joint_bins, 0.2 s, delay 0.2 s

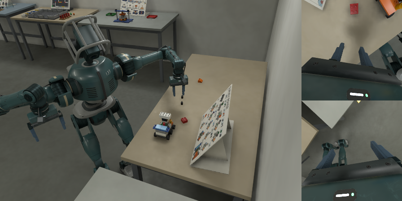R joints 140 69 -109 104 -66 112 -143, 369 -361 306, 0 0 -100, 0 -100 0, 110. L joints 107 92 -96 119 95 -99 -3, 332 420 146, 1 0 -100, -51 -86 -1, 46. Torso joints 305. Base. Camera 1295 -411 996, -69 44 -58, 58 81 -7

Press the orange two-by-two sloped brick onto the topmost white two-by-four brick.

128 128 128 128 128 128 128 255 135 135 122 126 125 127 148 108 128 128 128 128
